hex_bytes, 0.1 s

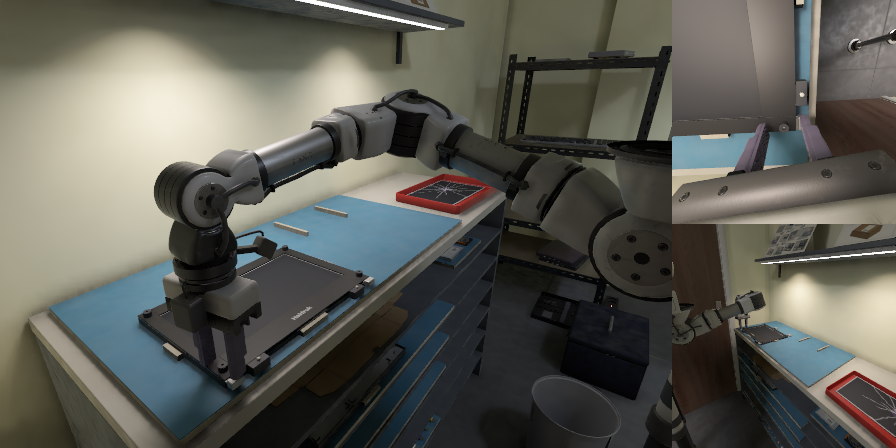R -154 335 383, 0 100 0, 88 0 -47, 41. Base. Camera 376, -1 36 93, 100 2 0

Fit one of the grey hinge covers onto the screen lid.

800800800800800800941800800800
